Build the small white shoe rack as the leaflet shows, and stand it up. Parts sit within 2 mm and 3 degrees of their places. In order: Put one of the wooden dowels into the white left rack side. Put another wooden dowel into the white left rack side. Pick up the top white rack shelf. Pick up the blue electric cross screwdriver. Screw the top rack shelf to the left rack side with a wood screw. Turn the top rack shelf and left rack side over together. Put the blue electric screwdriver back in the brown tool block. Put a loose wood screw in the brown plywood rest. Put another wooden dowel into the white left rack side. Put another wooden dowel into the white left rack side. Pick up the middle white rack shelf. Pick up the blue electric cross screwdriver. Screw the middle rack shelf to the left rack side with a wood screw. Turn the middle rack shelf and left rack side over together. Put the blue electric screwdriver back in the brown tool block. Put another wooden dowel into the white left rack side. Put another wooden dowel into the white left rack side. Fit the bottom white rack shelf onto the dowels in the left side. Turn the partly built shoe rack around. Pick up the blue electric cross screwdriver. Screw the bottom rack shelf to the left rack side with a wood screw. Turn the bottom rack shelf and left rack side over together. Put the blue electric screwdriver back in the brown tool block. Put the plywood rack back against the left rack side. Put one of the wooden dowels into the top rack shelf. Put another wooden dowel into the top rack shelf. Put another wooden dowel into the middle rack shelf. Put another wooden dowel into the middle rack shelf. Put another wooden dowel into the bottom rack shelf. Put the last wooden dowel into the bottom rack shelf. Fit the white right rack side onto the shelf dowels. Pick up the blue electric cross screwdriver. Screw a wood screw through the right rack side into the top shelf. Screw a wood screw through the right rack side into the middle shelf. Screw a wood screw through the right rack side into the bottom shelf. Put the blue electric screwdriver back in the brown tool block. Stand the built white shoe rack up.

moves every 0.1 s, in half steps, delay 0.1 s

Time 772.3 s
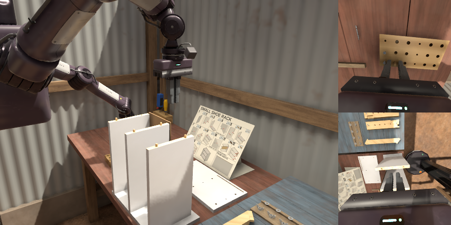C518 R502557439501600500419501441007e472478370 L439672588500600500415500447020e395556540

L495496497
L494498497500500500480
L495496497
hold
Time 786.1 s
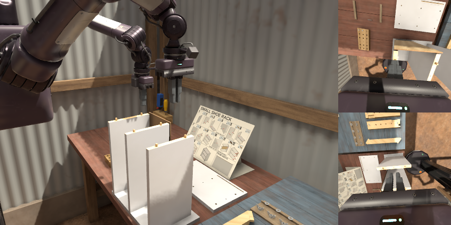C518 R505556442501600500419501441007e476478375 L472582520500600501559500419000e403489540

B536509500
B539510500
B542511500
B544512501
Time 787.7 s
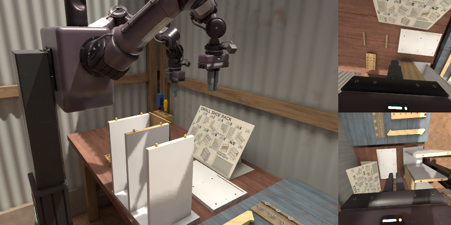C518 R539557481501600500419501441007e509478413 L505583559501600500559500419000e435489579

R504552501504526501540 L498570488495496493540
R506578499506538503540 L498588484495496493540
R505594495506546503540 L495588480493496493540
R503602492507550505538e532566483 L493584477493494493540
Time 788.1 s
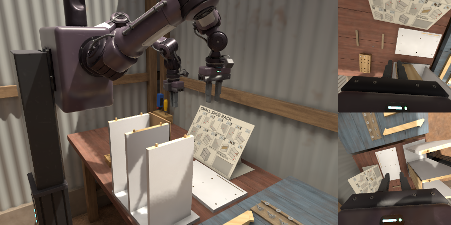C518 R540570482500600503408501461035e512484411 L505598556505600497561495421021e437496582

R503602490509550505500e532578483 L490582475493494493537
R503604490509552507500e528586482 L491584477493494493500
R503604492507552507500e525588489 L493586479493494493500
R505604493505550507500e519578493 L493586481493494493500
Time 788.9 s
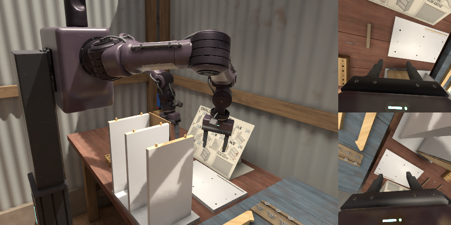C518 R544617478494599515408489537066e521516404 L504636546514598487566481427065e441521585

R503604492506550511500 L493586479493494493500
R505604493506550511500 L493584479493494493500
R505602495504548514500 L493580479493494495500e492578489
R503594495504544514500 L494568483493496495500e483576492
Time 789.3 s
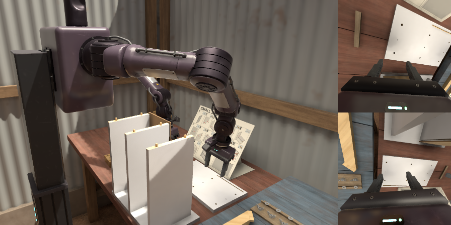C518 R545644475491597521434478572066e523529409 L503657541519597482569474432065e441540583

R503584495504540512500 L494556489495496495500e484564490
R501570496503534510500 L495544495497498496500e494544487
R502558498503528508500 L497536496
R502544498501520506500 L498528500
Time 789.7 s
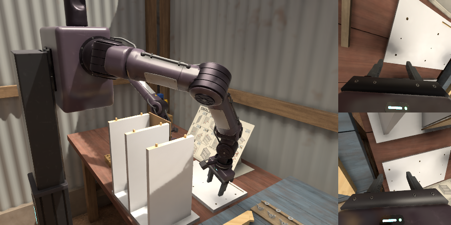C518 R546659474489596525455472585066e524536412 L502667539521596480569471434065e439549582

R500534498501514504500 L498522500
R498532500 L498512500
R498530500500502500500 L496504501
R498526502
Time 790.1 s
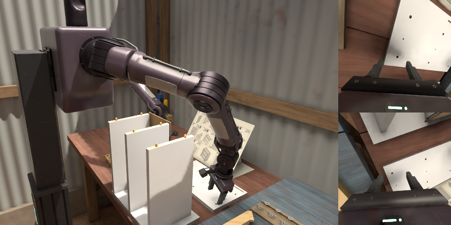C518 R547668474488596527464471588066e524543417 L503671539522596480569471434065e439552579

R496520501
R496510501
R500502500
hold
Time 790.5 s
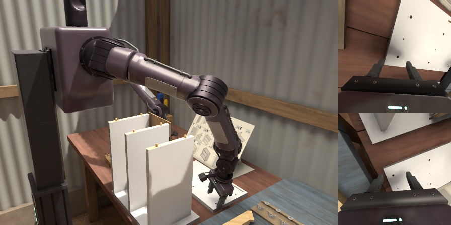C518 R547671474488596527464471588066e524545418 L502671539522596480569471434065e439552579

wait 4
L500498500
hold
hold
L496498501
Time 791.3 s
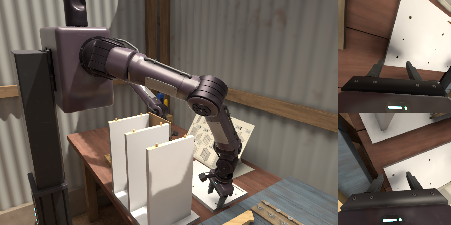C518 R547672474488596527464471588066e524546418 L503671539522596480569471434065e440552579

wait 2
R498502502 L498500502
R500506502500500498500 L501506504
R498514502 L500514502498500502500
R498520502 L498522500
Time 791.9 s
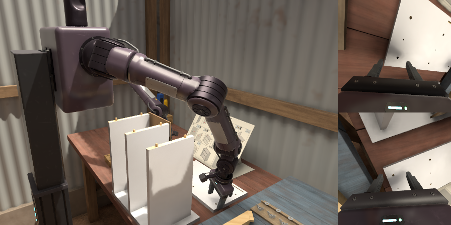C518 R547673475489596527463471589066e523547420 L503672540521596480569471434065e440553578

R497520505 L498522498500500500500
R497514505 L499516496
R491506507 L503508494
R489500512 L505502489
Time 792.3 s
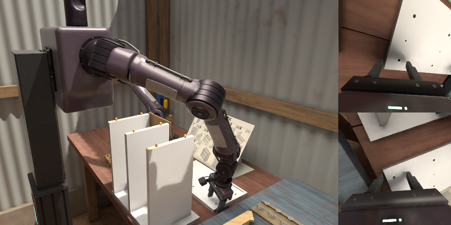C518 R547677475489596527463471588066e523550422 L503677539521596480569471434065e441556575

R488498514 L506498487
R486498516 L508498485
R483498521 L511498478
R480498527 L515496474
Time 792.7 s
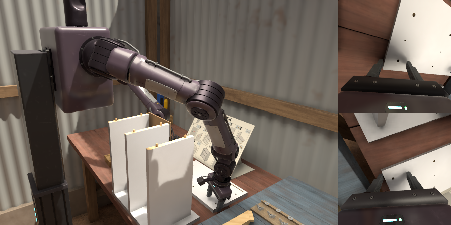C518 R546677476491596525463473589067e523550423 L504677538519596482570473434066e442557574

L515496474
hold
hold
R481480527 L515478476
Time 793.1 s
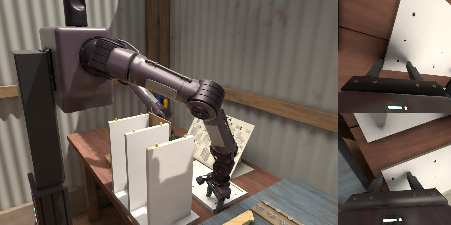C518 R546677476492597523463475590068e523550423 L504677538518597483570475433067e443557573

R481464527e505480495 L515460476
R486444528e507468489 L517440475
R486430528 L517426475
R486416528 L517414475
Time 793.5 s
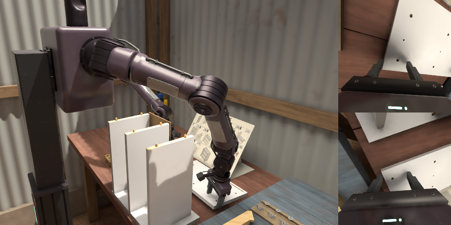C518 R546671477491597523463475590068e524545420 L505671539518597483570476433067e443553576

R486410528 L515406476
R488406532511500507500 L519404477489500491500
R492406533513500506500 L524404481e489454526
R501408538515500508500 L530406486486498490500e493452521
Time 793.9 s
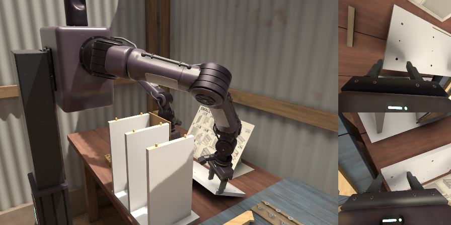C518 R548652477491597524463474589068e524533411 L506652540519597483569474433067e440539584

R508412543515500508500 L537410493484498488500
R522422554515500508500 L551420501484500488500
R535434562515498508500e513484535 L564430509486500488500
R546450566515498508500e517490552 L575446516486500488500
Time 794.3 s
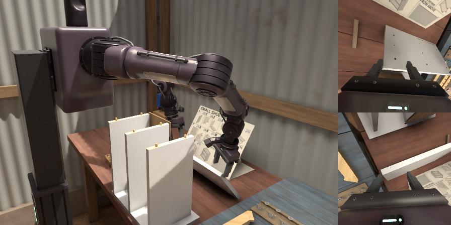C518 R555636482489595529464470588068e524528411 L513636544522595479569470434067e439530587

R550462570515500508500e521500564 L579458519486500488500
R546474568513500506500e518508568 L577470518
R539482565e514510571 L570480512
R528490557511498505500e511510565 L557486504491500491500
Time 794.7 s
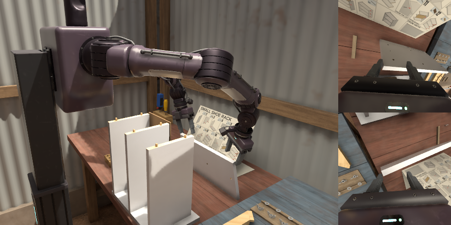C518 R567630490488594532465466587068e527527420 L525629553525594477568466435067e442529584

R514494546 L544492496491502491500
R500496532 L524500485491512491500
R491498519509500505500 L507510479491524493500
R489498512 L497518478491530495500
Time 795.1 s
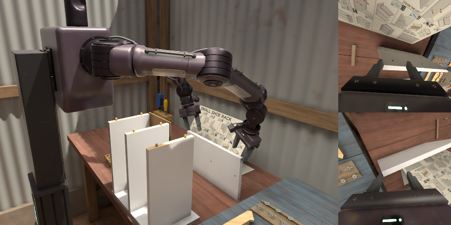C518 R574629495487594533464465586067e529528429 L532629558524594475564465431066e447530579

R493498509 L495522480491528495500
R495498509 L494520485494524497500
R495500507 L496518488495518497500
L497510490
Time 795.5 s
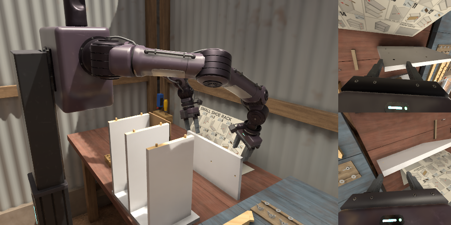C518 R575629495486593535465463586066e529528429 L531632557519593468549463421065e449531576

hold
hold
hold
R500494498 L495508495
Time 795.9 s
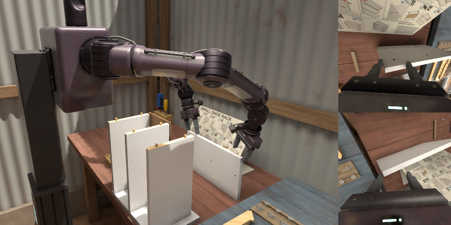C518 R575629495486593535465462586066e529528429 L531632557519593468547462420066e449531577

R503486492502500502474 L492508497
R503472492500506500500
R496466499496514501500 L492506499
R489476510492526503500
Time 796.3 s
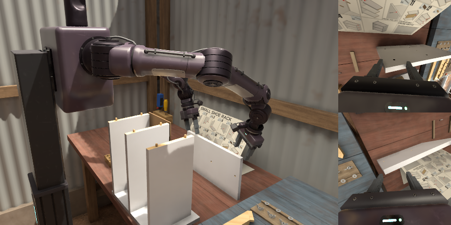C518 R576625494487592536468462587061e529526426 L531632557520592466547461421066e448531578

R482492519488538504500
R477502523484548504500
R474502528483554506500
R472500530483558506500
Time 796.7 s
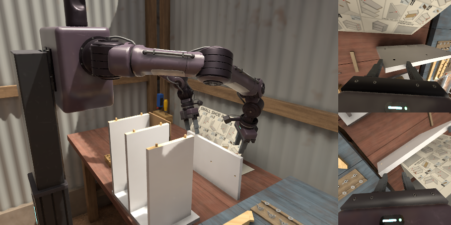C518 R572623498494595530497470595040e529527427 L531632556520592466547461421066e448532578

R470502530480560505500
R468502531480560505500
R468502531480560505500
R470502528480558505500
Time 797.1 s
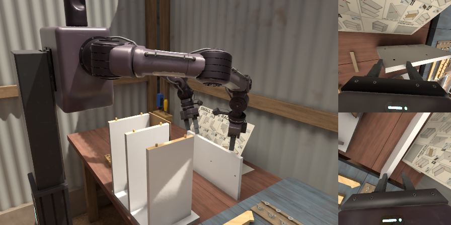C518 R566624505501599517541484590040e529529434 L531632556520592466547461421066e448532578

R471502526483556506500e499506567
R473500524484552504500
R471500526486546504500
R461502542490532503500
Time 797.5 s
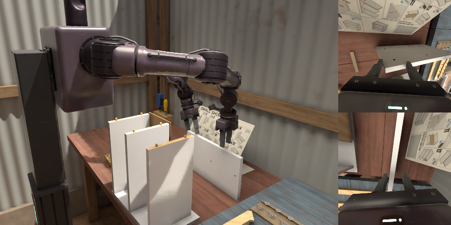C518 R560625510501600504574496567040e529531446 L531632557520592466547461421066e448531577

R454504559494520501500e488498574
R447506570496510501500e482496577
R449508570e480506573
R466530547
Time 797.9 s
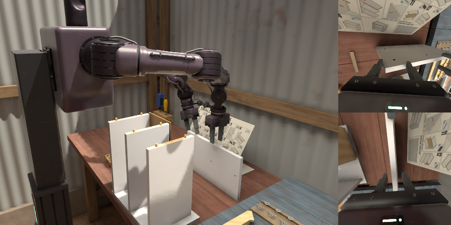C518 R552626522500600500583500556040e527530457 L531632556520592466547461421066e448531578

R485552520
R494564503 L494506499
R498560498
R498548498
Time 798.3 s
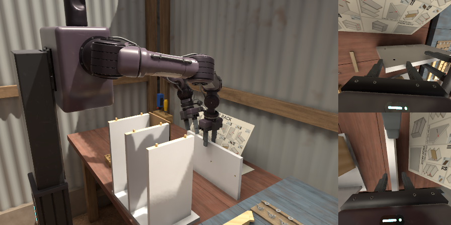C518 R548638528500600499583500556040e523538466 L531632556520592466547460421065e448532578

R496534501500500500460
R498518498
R498504498
hold
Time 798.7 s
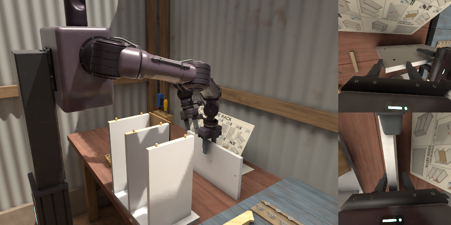C518 R548644528500600499583501556040e521541468 L531632556520592466547460421065e448532578

hold
hold
R497498496500500500500
hold
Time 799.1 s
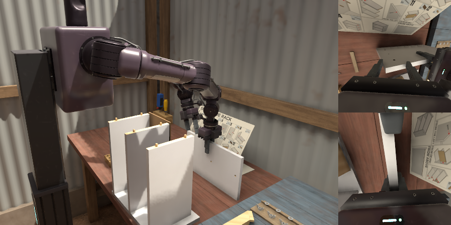C518 R548644528500600500583500557016e521541467 L531632557520592466547460421065e448532578

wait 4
R499498494
hold
hold
L487490508
L477474521
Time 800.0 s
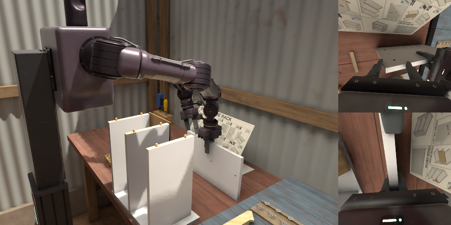C518 R548644528500600500582500557016e522541467 L531632557520592466547460421065e448532578

L469458539
R495496497 L460454550
R495480497 L464458549
R495462497 L473460538
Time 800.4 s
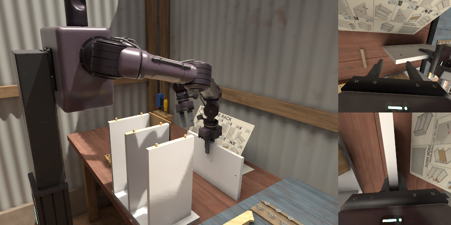C518 R548644528500600500583500556016e522541467 L524624566520592467547461421065e442525585

R498440498 L480458527498500500500
R491424495 L484452518
R482426488 L486450516
R467438480e513466474 L486450516
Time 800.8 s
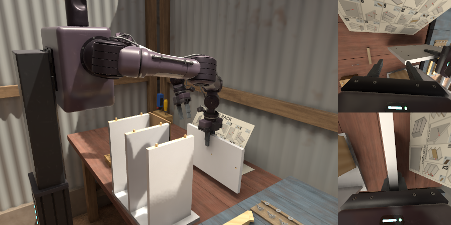C518 R546630527500600500583500556016e525533460 L521613573520592466547460421065e435518590

R443450466e515460464 L484450516
R425452456e514448456 L484450516
R423442454e510444458 L486450516
R436422462e502432473 L486448516
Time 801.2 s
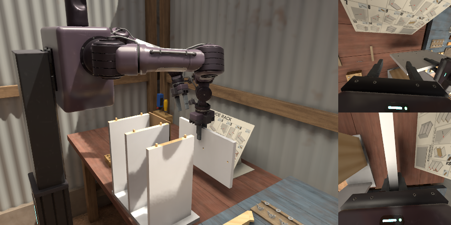C518 R532620519500600500583500556016e529523449 L518603577520592466547461421065e431512592

R454406474e496418482 L486450516
R467396482e488412489 L486452518
R478390489e483414490 L486452518
R485386494e477414493 L486448518
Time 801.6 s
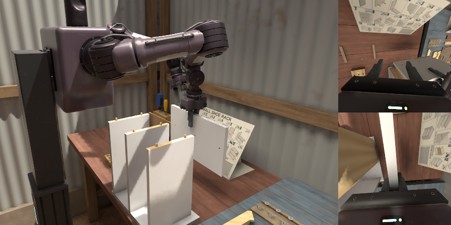C518 R525599514500600500583501556016e527505444 L516592581520592466547460421065e427506593

R487386494e471414492 L484450516
R489386493e466416491 L484450516
R489384493e458418492 L486450516
R489386493e453418492 L486450516
